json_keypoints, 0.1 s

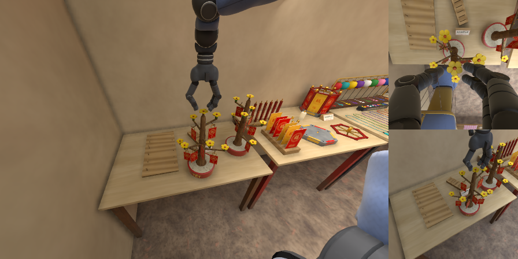R 655 -174 457, 0 0 -100, -5 -100 0, 42, tips 0 -33 176, 15 32 178, -15 32 178. Base. Head -12 37. Camera 140 -23 727, 78 -16 -60, -21 -98 0
{"arm": {"points": [654.6, -174.0, 576.7, 656.8, -142.9, 456.8, 653.5, -204.5, 456.6], "thumb": [0.0, -32.7, 176.3], "index": [15.2, 31.5, 178.2], "middle": [-15.2, 31.5, 178.0]}, "base": [0.0, 0.0, 0.000], "head": [-0.211, 0.645]}

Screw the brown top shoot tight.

{"arm": {"points": [654.7, -173.8, 568.6, 657.0, -142.6, 448.7, 653.5, -204.2, 448.5], "thumb": [0.0, -32.8, 176.3], "index": [15.2, 31.6, 178.1], "middle": [-15.2, 31.6, 178.0]}, "base": [0.0, 0.1, 0.000], "head": [-0.209, 0.645]}
